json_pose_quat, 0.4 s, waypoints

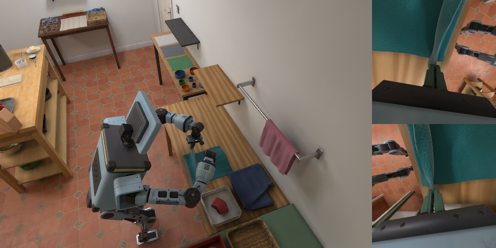R 535 -140 867, -24 2 -97, 97 0 -24, 4. L 545 103 876, -25 1 -97, -97 -1 25, 3. Base. Camera 192 -964 2349, 20 65 -73, 94 -33 -4
{"right": {"position": [0.535, -0.140, 0.867], "rotation": [0.092, -0.702, -0.702, 0.079], "gripper": 0.004}, "left": {"position": [0.545, 0.103, 0.876], "rotation": [0.087, 0.704, -0.699, -0.092], "gripper": 0.003}, "base": [0.000, 0.000, 0.000]}

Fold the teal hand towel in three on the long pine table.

{"right": {"position": [0.557, -0.142, 0.848], "rotation": [0.099, -0.702, -0.700, 0.087], "gripper": 0.000}, "left": {"position": [0.569, 0.101, 0.855], "rotation": [0.092, 0.703, -0.698, -0.099], "gripper": 0.005}}
